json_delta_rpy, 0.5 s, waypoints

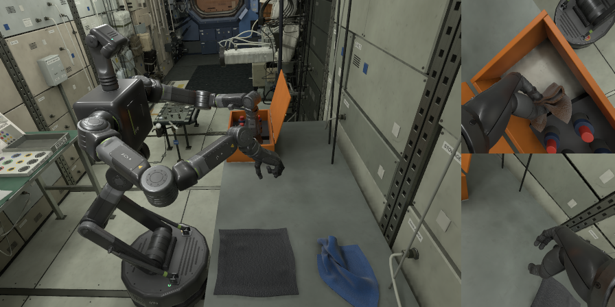R 604 -158 152, 0 0 -100, 97 26 0, 42, tips 15 18 124, 24 75 125, 7 75 125, -10 40 66, -22 39 60. L 524 280 83, -3 66 -75, -2 75 66, 5, tips 20 -25 127, 23 -46 124, 6 -46 125, -11 -43 56, -22 -42 51. Base. Camera 569 -984 797, -10 83 -55, 99 7 -7

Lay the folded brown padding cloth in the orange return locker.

{"right": {"position": {"x": -0.1, "y": 0.0, "z": 0.0}, "rotation": {"roll": 0.0, "pitch": -0.1, "yaw": 0.0}, "thumb": {"thumb_x": -0.1, "thumb_y": 0.1, "thumb_z": 0.0}, "index": {"index_x": 0.2, "index_y": 0.0, "index_z": 0.5}, "middle": {"middle_x": 0.0, "middle_y": -0.1, "middle_z": 0.0}, "ring": {"ring_x": -0.1, "ring_y": 0.5, "ring_z": -0.4}, "little": {"little_x": 0.5, "little_y": -0.1, "little_z": -0.4}}, "left": {"position": {"x": 0.1, "y": -14.0, "z": -22.9}, "rotation": {"roll": 9.9, "pitch": 0.1, "yaw": 0.1}, "grip": 0.00, "thumb": {"thumb_x": -3.8, "thumb_y": -21.8, "thumb_z": -5.3}, "index": {"index_x": -1.0, "index_y": 3.1, "index_z": -1.5}, "middle": {"middle_x": -0.2, "middle_y": 3.0, "middle_z": -1.3}, "ring": {"ring_x": -0.2, "ring_y": -0.2, "ring_z": -0.3}, "little": {"little_x": 0.7, "little_y": 0.8, "little_z": 0.6}}, "base": {"forward": -0.1, "left": -0.3, "turn_left": 0.0}}
